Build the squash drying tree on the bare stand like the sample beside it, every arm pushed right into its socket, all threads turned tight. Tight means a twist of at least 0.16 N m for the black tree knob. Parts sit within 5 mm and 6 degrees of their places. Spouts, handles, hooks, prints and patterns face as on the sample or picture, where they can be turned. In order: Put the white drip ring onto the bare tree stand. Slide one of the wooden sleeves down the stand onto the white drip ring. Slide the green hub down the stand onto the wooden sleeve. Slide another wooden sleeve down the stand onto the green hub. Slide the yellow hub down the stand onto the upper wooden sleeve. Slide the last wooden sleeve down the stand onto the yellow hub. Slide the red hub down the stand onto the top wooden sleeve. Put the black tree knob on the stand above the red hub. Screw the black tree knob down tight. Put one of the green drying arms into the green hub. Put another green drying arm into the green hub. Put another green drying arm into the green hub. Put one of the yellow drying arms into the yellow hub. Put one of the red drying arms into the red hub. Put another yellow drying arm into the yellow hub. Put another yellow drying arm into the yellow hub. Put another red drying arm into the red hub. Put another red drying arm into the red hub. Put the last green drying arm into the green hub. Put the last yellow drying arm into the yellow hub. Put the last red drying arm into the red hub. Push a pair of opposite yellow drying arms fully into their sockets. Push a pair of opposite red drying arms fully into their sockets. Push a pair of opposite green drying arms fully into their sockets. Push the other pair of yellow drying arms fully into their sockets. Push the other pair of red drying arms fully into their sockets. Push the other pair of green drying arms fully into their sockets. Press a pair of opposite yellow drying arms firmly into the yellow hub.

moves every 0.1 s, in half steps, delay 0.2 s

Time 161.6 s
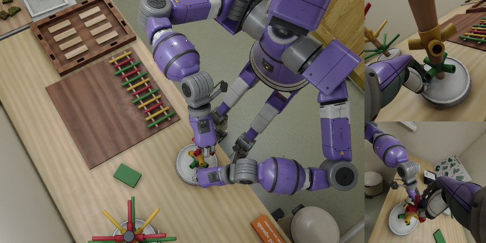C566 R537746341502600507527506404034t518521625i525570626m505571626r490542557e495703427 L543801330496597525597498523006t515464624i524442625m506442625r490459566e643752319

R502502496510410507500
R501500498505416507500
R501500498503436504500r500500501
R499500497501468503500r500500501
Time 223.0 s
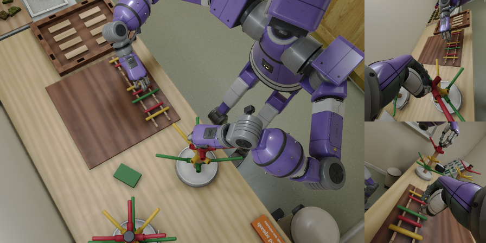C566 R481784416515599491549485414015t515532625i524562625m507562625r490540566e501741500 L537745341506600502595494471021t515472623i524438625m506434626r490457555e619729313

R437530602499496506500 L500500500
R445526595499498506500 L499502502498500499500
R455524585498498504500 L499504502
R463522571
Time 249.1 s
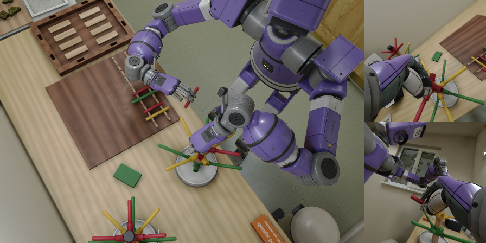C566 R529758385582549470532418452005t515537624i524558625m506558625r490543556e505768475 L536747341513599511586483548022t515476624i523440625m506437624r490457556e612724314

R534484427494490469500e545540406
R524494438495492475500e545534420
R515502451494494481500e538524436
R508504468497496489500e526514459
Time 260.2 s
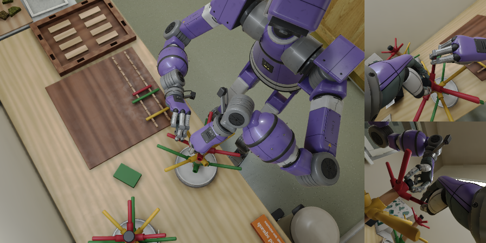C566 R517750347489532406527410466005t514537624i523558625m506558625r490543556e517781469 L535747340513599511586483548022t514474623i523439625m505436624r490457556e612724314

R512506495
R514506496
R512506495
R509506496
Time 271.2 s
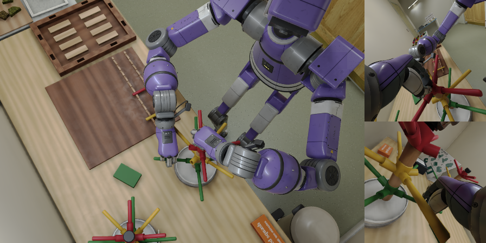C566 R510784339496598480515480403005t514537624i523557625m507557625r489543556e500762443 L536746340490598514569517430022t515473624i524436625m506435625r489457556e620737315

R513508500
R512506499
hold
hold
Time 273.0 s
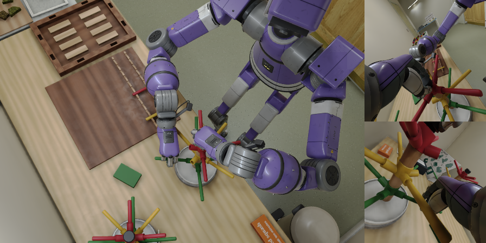C566 R511784339496598479514480403008t514535624i523557625m506557625r489543556e501762443 L537746340490598514569517430022t516473624i524436625m506435625r489457556e620737315

Rt500499500i500502500m500502500
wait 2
R502492501
R503476506501500498500m500501500r500500501
R486456513504496497500t501499500r500499505
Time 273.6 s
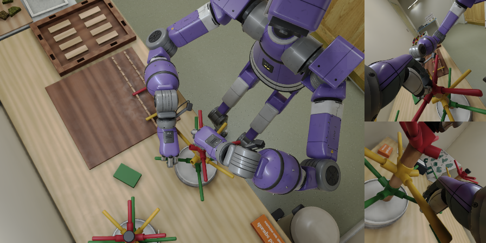C566 R511784339496598480514480403012t514533624i523560625m506560625r489543556e501762443 L537746340490598514569517430022t516473624i524436625m506435625r489457556e620737315

R454446523507488495500i500501500
R435456545508480493500r501499505
R437484575508476493500r501499505
R453518597508476493500
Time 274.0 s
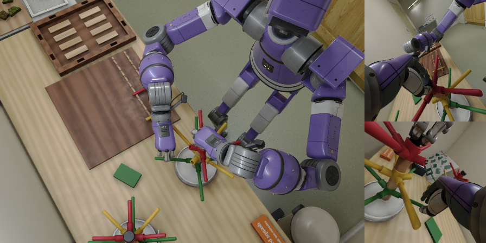C566 R506774343499598482519483403014t515532624i523561625m506561625r489542560e498757444 L537746340490598514569517430022t516473624i524436625m506435625r489457556e620737315

R471540607505478496500r500499503
R485552605502480496500r500499502
R495560604503482499500
R501558593502484501500
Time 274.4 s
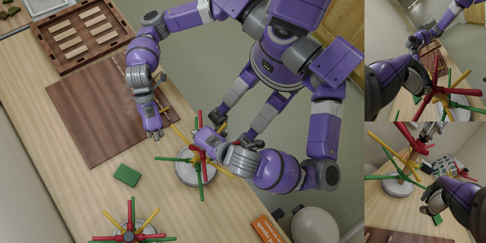C566 R498778364505599486535485407014t515532624i523561625m506561625r490541565e495755459 L536746340490598514569517430022t516473624i524436625m506435625r489457556e620737315

R502554582500486500500
R501550571500486500500
R501542557502486501500 Lt500473490i498513496
R503538545502488501500
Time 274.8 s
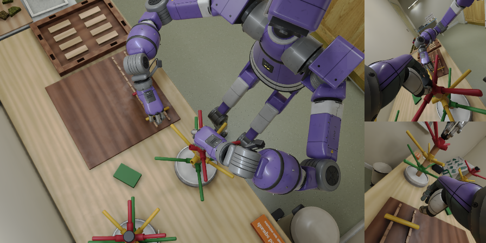C566 R498790383507599487545485412014t515532624i523561625m506561625r490540566e498755478 L536746340490598514569517430022t515473624i524436625m506435625r489457556e620737315

R502534530503490499500
R500524518501492498500
hold
R497504501
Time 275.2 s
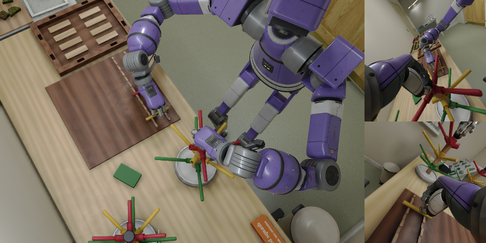C566 R499797392507599488552486416014t515532624i523561625m506561625r490540566e500755486 L537746340490598514569517430022t515473624i524436625m506434625r489457556e620737315

hold
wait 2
R498514499
R496528498502500501500
R496532498
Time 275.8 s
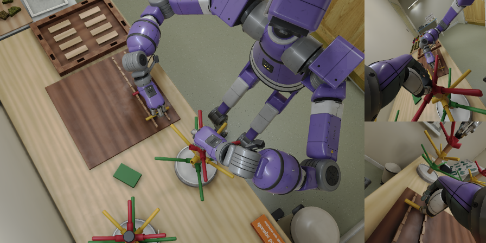C566 R499798393508599488553486416014t515532624i523561625m506561625r490540566e501755487 L537746340490598514569517430022t515473624i524436625m506434625r489457556e620737315

R496528498
R498516499
R500508500
R500502500
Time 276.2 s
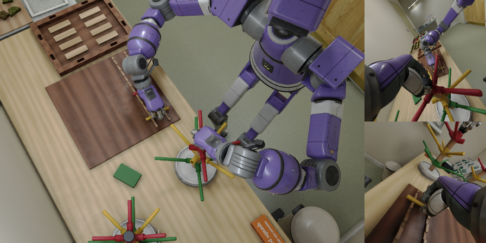C566 R498804392507599489553487416014t515532624i523561625m506561625r490540566e501757486 L537746340490598514569517430022t515473624i524436625m506434625r489457556e620737315

hold
Rt500502500i501497500m500497500
Rt500505500i501495500m500495500
Ri500495500m500495500
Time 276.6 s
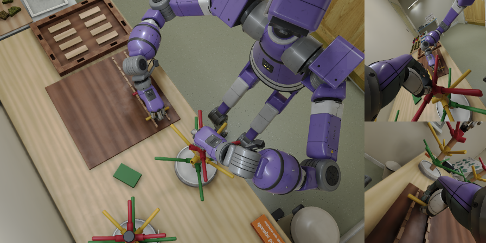C566 R498804393507599489553487416014t515532624i523561625m506561625r490540566e502758486 L537746340490598514569517430022t515473624i524436625m506434625r489457556e620737315

Rt500499500i500494500m500494500
Rt500506498i499497499m500497498
Rt502517494i498493497m499493496r500500498
Rt503529489i497490495m499490494r500500497
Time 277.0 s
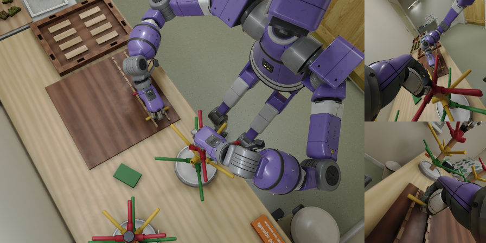C566 R498804393507599489553487416009t515533625i524556626m507556626r490540566e502758486 L537746340490598514569517430022t515473624i524436625m506434625r489457556e620737315

Rt503529488i497488495m499488494r500500497
R498496499i498487494m499487493r500500497
R498476499i498486494r500500497
R498452492498498499500r500500497
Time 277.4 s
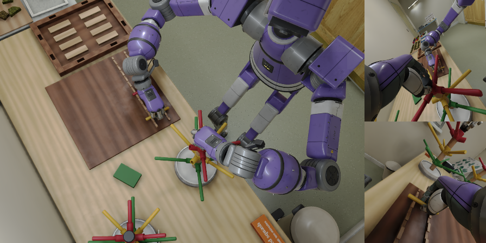C566 R498804393507599489553487416005t515536624i523557625m507557625r490540563e502758486 L537746340490598514569517430022t515473624i524436625m506434625r489457556e620737315

R495434466491496495500i497487495r500500497
R491424436484494492500
R489426413480490491500r500501497e481508424
R490430400474488489500e482510409
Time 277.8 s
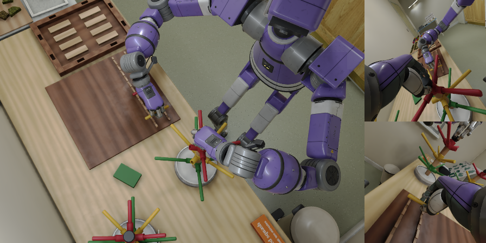C566 R498794388510598485554482418005t515536624i524556625m506556625r490540559e500756484 L537746340490598514569517430022t515473624i524436625m506434625r489457556e620737315

R495438393471486487500
R500440389466486487500r500501499
R508446391465486488500
R515450390464484488500
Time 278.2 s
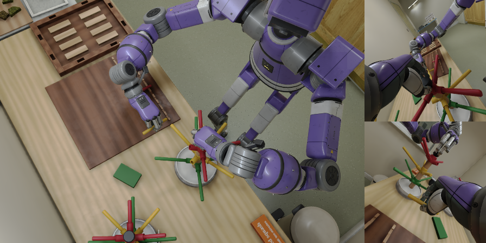C566 R497779366520593468559462429005t515536624i523557625m506556625r490541557e497759465 L536746340490598514569517430022t515473624i524436625m506434625r489457556e620737314

R526458391459482487500r499501499
R536466393459482487500
R547480403461484488500
R551488421464486490500
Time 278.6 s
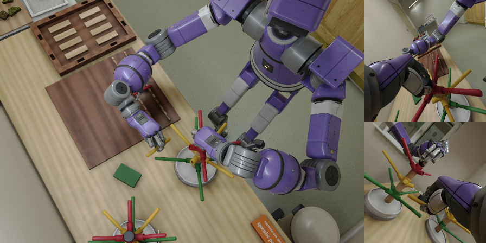C566 R502768342534578447562440450005t515536624i523557625m506556625r490543556e500761443 L536746340490598514569517430022t515473624i524436625m506434625r489457556e620737314

R552500439470488493500
R551506455475490496500
R544514472480492496500e527510474
R534514486486494497500e518510487
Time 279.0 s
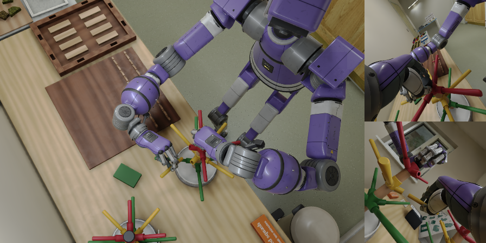C566 R513765326545561435562426473005t515536624i523557625m506556625r489543555e508762425 L536746340490598514569517430022t515473624i524436625m506434625r489457556e620737314

R518508496492496498500e509508496
hold
hold
hold
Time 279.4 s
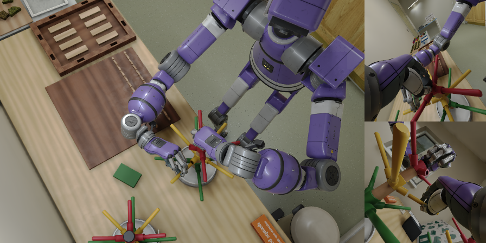C566 R520767323549554431562423483005t515536624i523557625m506556625r489543555e513765421 L536746340490598514569517430022t515473624i524436625m506434625r489457556e620737315

R498502499
hold
Lt502473491i497514496m499514494
R499500502503498499500
R500502504
R502502505
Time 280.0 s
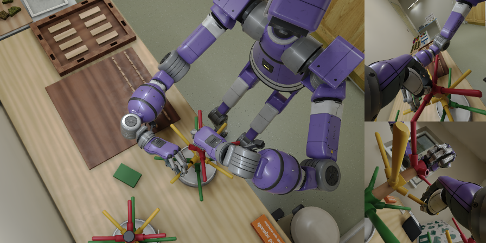C566 R520767323549554431562423483005t515536624i523557625m506556625r489543555e513765421 L536746340490598514569517430022t515473624i524436625m506434625r489457556e620737315

R503504506
R505504507
R504504505
hold
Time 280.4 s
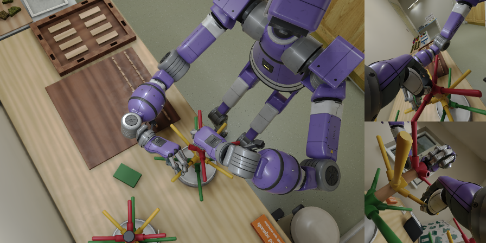C566 R520767325549555432562423483005t515536624i523557625m506556625r489543555e512765422 L536746340490598514569517430022t515473624i524436625m505434625r489457556e620737315

hold
R504504505
R509506509
R509506509
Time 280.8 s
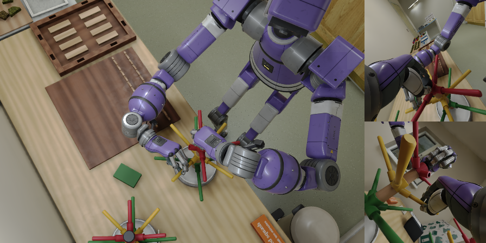C566 R520768325549555432561423483005t514536624i523557625m506556625r489543555e513766423 L536746340490598515569517430022t515473624i524436625m505434625r489457556e620737315

R508506506500498500500
R506506506
hold
hold
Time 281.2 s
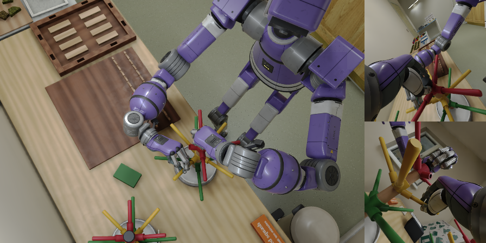C566 R522768326549554432561423483005t514536624i523556625m506557625r489543555e513768425 L536746341490598515569517430022t515473624i524436625m506434625r489457556e620737315

hold
R498500499500500500500
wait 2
R500502500
R498502499
hold
